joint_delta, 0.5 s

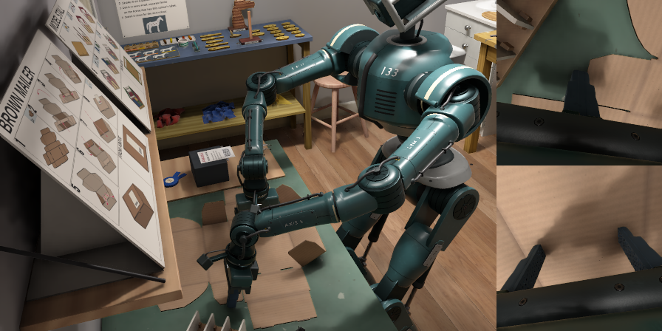R joints 82 4 -106 68 88 -72 -12, 489 19 15, 0 0 -100, 98 -21 0, 96. L joints 76 24 -92 48 80 -62 14, 652 231 14, 25 -2 -97, -21 -98 -3, 0. Torso joints 371. Base. Camera 850 1035 884, -28 -81 -52, -92 37 -9

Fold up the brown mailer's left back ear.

R481494491483492517496501 L484513591451623471383501 T498 B500500500
